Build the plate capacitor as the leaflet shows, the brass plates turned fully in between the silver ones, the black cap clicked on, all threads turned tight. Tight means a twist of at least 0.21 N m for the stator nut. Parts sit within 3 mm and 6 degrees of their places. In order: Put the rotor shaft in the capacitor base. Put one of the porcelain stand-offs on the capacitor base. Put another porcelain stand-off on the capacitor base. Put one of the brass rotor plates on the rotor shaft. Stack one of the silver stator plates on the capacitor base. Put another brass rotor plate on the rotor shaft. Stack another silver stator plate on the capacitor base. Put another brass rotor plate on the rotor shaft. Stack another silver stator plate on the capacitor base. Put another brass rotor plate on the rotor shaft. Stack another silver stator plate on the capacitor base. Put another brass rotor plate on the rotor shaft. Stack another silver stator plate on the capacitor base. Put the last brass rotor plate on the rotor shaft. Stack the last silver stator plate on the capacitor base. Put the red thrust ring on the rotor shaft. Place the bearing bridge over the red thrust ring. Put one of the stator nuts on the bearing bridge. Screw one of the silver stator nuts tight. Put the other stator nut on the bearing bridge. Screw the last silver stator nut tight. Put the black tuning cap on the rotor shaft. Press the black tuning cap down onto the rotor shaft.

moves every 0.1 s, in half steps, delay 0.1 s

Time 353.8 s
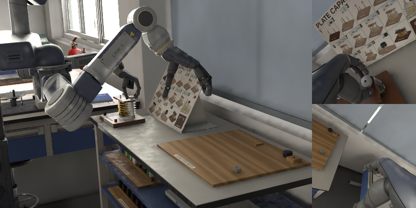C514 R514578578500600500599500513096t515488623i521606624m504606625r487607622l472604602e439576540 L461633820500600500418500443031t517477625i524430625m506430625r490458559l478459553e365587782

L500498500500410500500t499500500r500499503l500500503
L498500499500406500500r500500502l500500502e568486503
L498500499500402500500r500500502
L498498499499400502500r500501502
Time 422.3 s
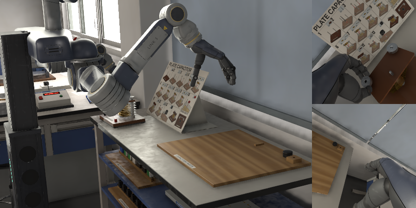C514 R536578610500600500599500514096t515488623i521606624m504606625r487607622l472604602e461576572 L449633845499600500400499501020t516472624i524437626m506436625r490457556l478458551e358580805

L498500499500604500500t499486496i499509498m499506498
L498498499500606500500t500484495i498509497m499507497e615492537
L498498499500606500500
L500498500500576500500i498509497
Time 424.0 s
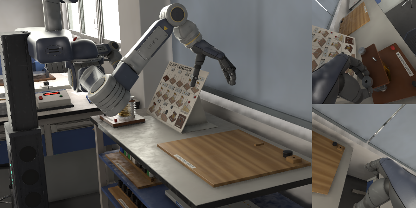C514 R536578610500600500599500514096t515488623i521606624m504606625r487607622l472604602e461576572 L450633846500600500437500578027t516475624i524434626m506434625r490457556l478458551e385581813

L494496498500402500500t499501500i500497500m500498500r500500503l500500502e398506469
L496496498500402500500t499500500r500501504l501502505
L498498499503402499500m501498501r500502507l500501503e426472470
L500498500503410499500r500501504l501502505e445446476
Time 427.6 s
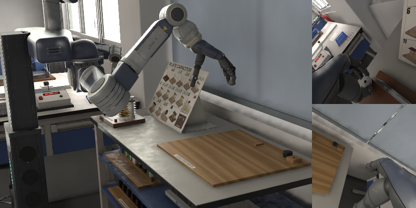C514 R536578609500600500599500514096t515488623i521606624m504606625r487607622l472604602e461576572 L449633845499600500490499401020t516472624i524436625m505436625r490460561l479461555e371559809

L498500499500582500500r500499497l500499498
L497498501498572499500l500499498e461508483
L497498501499566497500
L497498501501564498500r499499499l500499499
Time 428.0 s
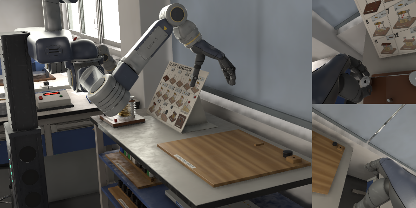C514 R536578610500600500599500514096t515488623i521606624m504606625r487607622l472604602e461576572 L449633845499600499434499425020t516471624i524437625m505436626r490459557l479460552e360558804

L497498501501564498500t499485496l500499499e485552500
L497498501499564497500r500499499
L497498501498566499500t499484495r500498499e505562509
L497500501500576500500m501508497
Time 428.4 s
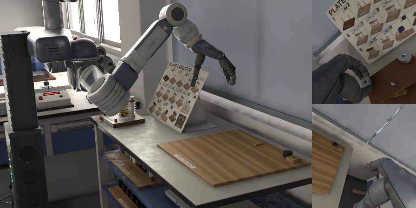C514 R536578610500600500599500514096t515488623i521606624m504606625r487607622l472604602e461576572 L449633845500600500407500464020t516472624i524437625m505436625r490458556l478459551e356569804

L497500501500586500500e545550522
L497500501500596500500
L499500502500604500500e595516537
L499500502500606500500
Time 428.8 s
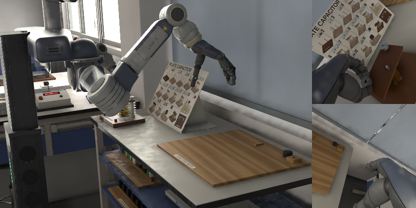C514 R536578609500600500599500514096t515488623i521606624m504606625r487607622l472604602e461576572 L449633845500600500403500526020t516472624i524437625m507436626r490457556l478459551e365580808

L500500500499606502500e631492530
L501500498499580502500
L501498498499538502500
hold
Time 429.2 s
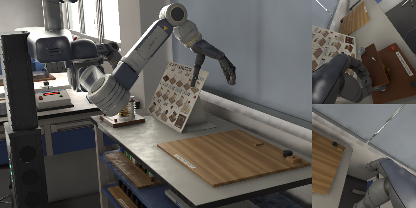C514 R536578610500600500599500514096t515488623i521606624m504606625r487607622l472604602e461576572 L449633845501600500444500583020t517472624i524437626m507436626r490457556l478459551e387580813

hold
hold
hold
hold
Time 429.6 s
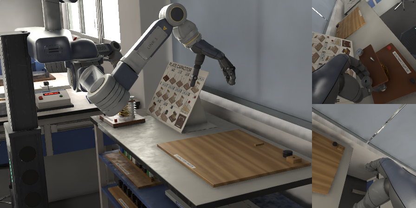C514 R536578610500600500599500514096t515488623i521606624m504606625r487607622l472604602e461576572 L449633845501600500448500586020t517472624i524437626m507436626r490457556l478459551e389580814

L499500497499496502500t498488497i499506498m500506498
L498500499499494502500t499497499i500502499m500502499
L500498500500490500500t500501500i500499500m500499500
L500500500500482500500t500502500i500497500m500498500
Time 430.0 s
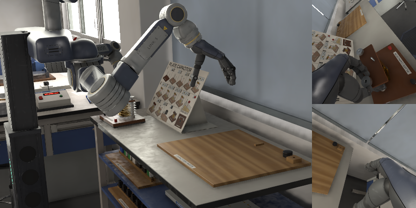C514 R536578610500600500599500514096t515488623i521606624m504606625r487607622l472604602e461576572 L449633845500600500446500584022t517473624i525436625m507436626r490457556l478459551e389580814

L498500499502450501500t500503500i499496500m500497500e440500494
L496500498501418503500t500504500i500495500m500495500
L494498498500404500500t499504500i500495500m500495500r500500503l501502503e393504471
L496496498501402498500t499501500i500497500r500502506l501502505
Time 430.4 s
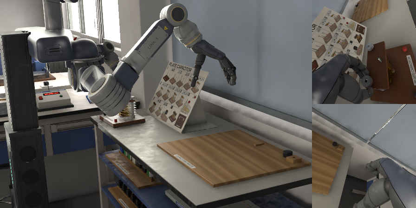C514 R536578610500600500599500514096t515488623i521606624m504606625r487607622l472604602e461576572 L449633846499600500415499552030t517477624i524431626m507431626r490457556l478459551e376580812

L497496497500402500500i499499500r500504505l500501504e417478466
L499498497500404500500t499499500r500502505l500500502e436450472
L501500498501416498500r500499503l500500502e461424479
L499500497501428498500r500499503
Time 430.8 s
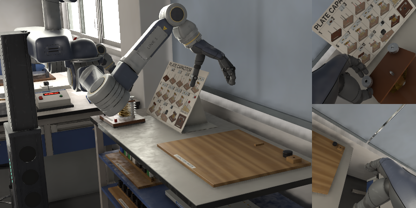C514 R536578610500600500599500514096t515488623i521606624m504606625r487607622l472604602e461576572 L449633846499600500401499483033t516477624i524429625m507429626r490460563l478460556e358575805

L498498499501434498500r500500502l500500502
L499498497501438498500l500500502
L499500497500440500500r500501501e521454502
L499498497500440500500m499501500l501500501e514496508
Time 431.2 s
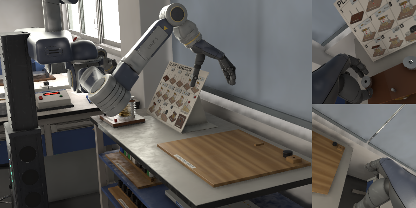C514 R536578610500600500599500514096t515488623i521606624m504606625r487607622l472604602e461576572 L449633845500600500421500439033t515477624i524429625m507429626r490459565l478461558e359557803

L498500499498432499500r500500501e511536516
L497500501500418500500
L499498502502408501500
L499496502502402501500
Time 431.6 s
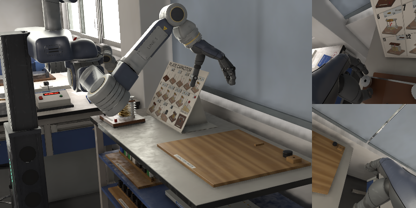C514 R536578610500600500599500514096t515488623i521606624m504606625r487607622l472604602e461576572 L449633845500600499465499406032t515477624i524429625m506430626r490460566l479461559e363560806

L500498500500400500500
L498500499499400502500e598510525
L496500498499400502500e601502518
L496498498499400502500e596506511
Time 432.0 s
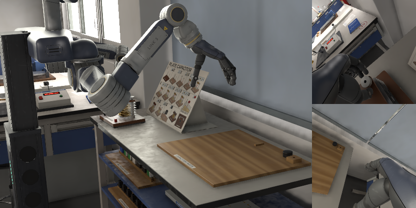C514 R536578610500600500599500514096t515488623i521606624m504606625r487607622l472604602e461576572 L449633845501600500537500407032t515477624i524429625m506430626r490460566l479461559e381562812

L497500497499418502500
L499500497499458502500
hold
hold
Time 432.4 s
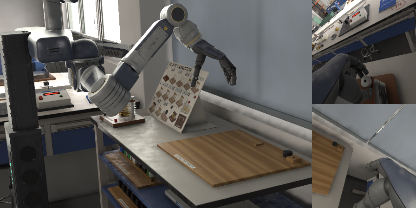C514 R536578610500600500599500514096t515488623i521606624m504606625r487607622l472604602e461576572 L450633845500600500575500434032t515477624i524429625m506430626r490460566l479461559e395564813

hold
hold
L498500499500502500500t500495500i500505500m500506500
L498500499500506500500
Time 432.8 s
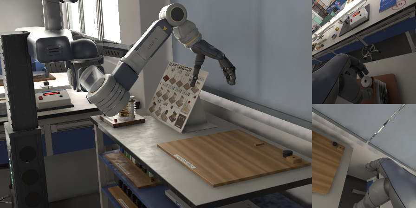C514 R536578610500600500599500514096t515488623i521606624m504606625r487607622l472604602e461576572 L449633845500600500575500434032t515477624i524429625m506430626r490460566l479461559e395564813

L498500499500506500500i500506500m500506500
L498498499500506500500t500496500i500506500m500501499
L498498499498508499500t500501500i500506500
L498500499498512499500t500496499i500502499m500504498
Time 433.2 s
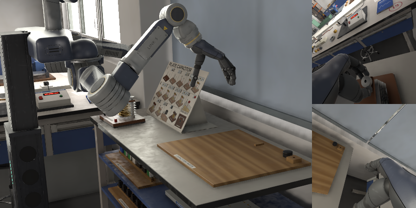C514 R536578610500600500599500514096t515488623i521606624m504606625r487607622l472604602e461576572 L449633845499600500572500430023t515473625i524435626m506435626r490460566l479461559e394564813

L499500497500522500500t500490497i499504498m500507498r500500497l500500498
L499498497501536498500t500487497i499505498m500507498e477484497
L498498499501564498500i499506498r500500497l501500497
L498498499501592498500m500507498r500500497e419480487
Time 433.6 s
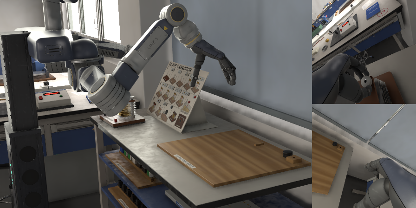C514 R536578610500600500599500514096t515488623i521606624m504606625r487607622l472604602e461576572 L449633845500600500554500416021t516471624i524436625m506436625r490460564l479460557e390562813

L498498499500604500500r500500497l501499498
L498498499500604500500t501488497r500500497l500500498e404492474
L498498499501596498500t501486496i499507498m500508497r500500497l500500498
L498498499499590497500t501484495i499508498l500500498e434492471
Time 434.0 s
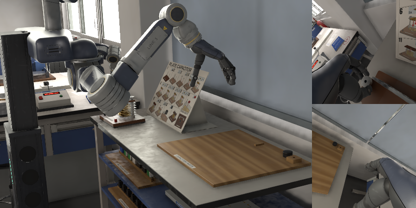C514 R536578610500600500599500514096t515488623i521606624m504606625r487607622l472604602e461576572 L449633845499600500481500402020t516472624i524436625m506436625r490460560l479460554e371559809

L498498499498582499500r500499497l500499498e454486476
L498498499501572498500m500509497l500499498
L500498500501566498500
L500498500499564497500r499499499l500499499
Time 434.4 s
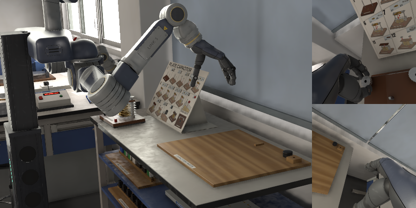C514 R536578610500600500599500514096t515488623i521606624m504606625r487607622l472604602e461576572 L449633845499600500429499429020t516471624i524436625m506436625r490459557l479459552e360558804

L498498499498564499500e487552501
L498498499500566500500
L498498499501568498500t500484495m500508497r500498499e505562509
L498498499501576498500
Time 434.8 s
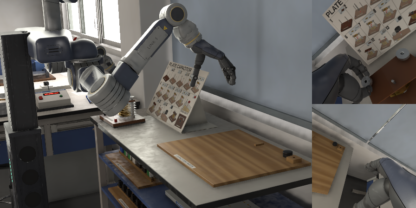C514 R536578610500600500599500514096t515488623i521606624m504606625r487607622l472604602e461576572 L449633845500600499405499470020t516472624i524437625m506437625r490458557l478458551e356570804

L498498499500586500500
L498498499500596500500e570532530
L498500499502602501500
L498498499502606501500e611498535
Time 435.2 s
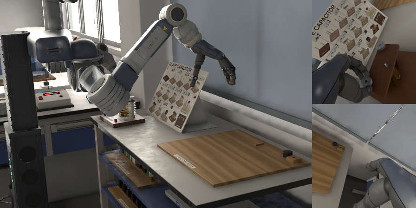C514 R536578610500600500599500514096t515488623i521606624m504606625r487607622l472604602e461576572 L449633845500600500406500535020t516471624i524436625m506437625r490457556l478458551e365580808

L498498499500608500500
L499498497499580502500
L499498497501536503500
hold
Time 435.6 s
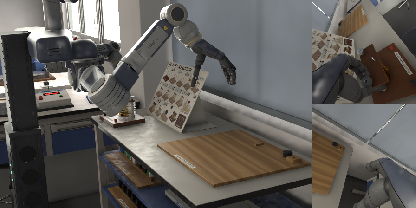C514 R536578610500600500599500514096t515488623i521606624m504606625r487607622l472604602e461576572 L449633845501600499447501585020t517472624i524437625m506437625r490457556l478458551e387580813

hold
hold
hold
hold
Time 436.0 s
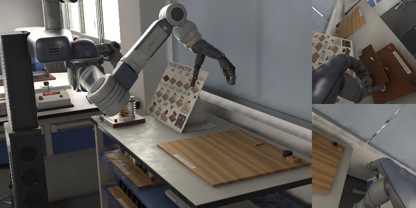C514 R536578610500600500599500514096t515488623i521606624m504606625r487607622l472604602e461576572 L449633845500600500448500585020t516472624i524437625m506437625r490457556l478458551e389580814

L499496497
hold
Lt498483495m500507497
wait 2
L499496497500498500500t499488497i499505498m500505498
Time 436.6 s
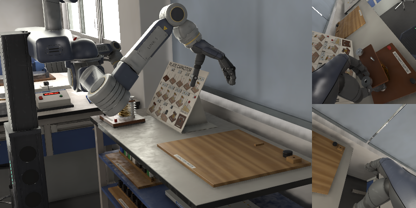C514 R536578610500600500599500514096t515488623i521606624m504606625r487607622l472604602e461576572 L449633845500600500448500585020t516472624i524437625m506437625r490457556l478458551e389580814

L499496497500494500500t500497499i500502499m500502499
L499496497500490500500t501501500i500499500m500499500
L499498497500482500500t501502500i500497500m500498500e477494497
L498498499500452500500t501503500i500496500m500497500
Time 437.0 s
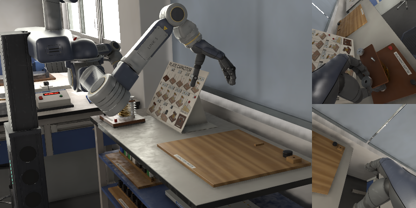C514 R536578610500600500599500514096t515488623i521606624m504606625r487607622l472604602e461576572 L449633845500600500444500583022t515473624i524436625m506436626r490457556l478458551e387580813

L496498498500418500500t500503500i500494500m500495500
L496498498500404500500t500503500m500495500r500500503l500500503e395502472
L496498500501400498500t499501500r500502506l500501504
L498498499501402498500r500501504l501503504e417480466
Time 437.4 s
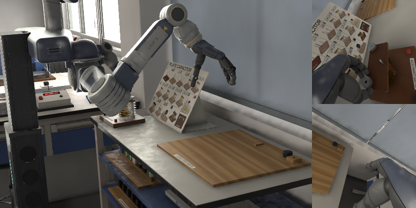C514 R536578610500600500599500514096t515488623i521606624m504606625r487607622l472604602e461576572 L449633845499600500410499544031t516477624i524430625m506431625r490457557l478458552e370580810

L501498498501406498500r500502505l501502504e438456473
L501498498501416498500r500501504l500500503e461428479
L499498497501428498500r500502503l500500503
L498498499500434500500r500500502
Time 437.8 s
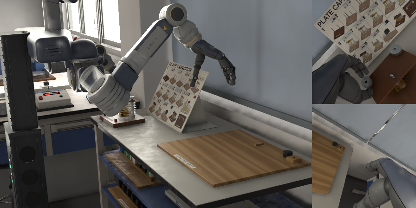C514 R536578610500600500599500514096t515488623i521606624m504606625r487607622l472604602e461576572 L449633845500600500403500476033t515477624i524430625m506429626r490459563l479461557e357570804

L498500499500436500500r500500502
L499500497500440500500e522450501
L499498497500442500500l500500501e513496506
L498498499500432500500e509536515
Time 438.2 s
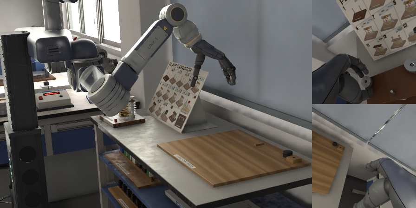C514 R536578610500600500599500514096t515488623i521606624m504606625r487607622l472604602e461576572 L449633845499600500424499435033t515477624i524430625m506429626r490460566l478461559e360556803

L497498501500418500500
L499498502503406499500
L500500500502402501500
L500500500500400500500e589512530
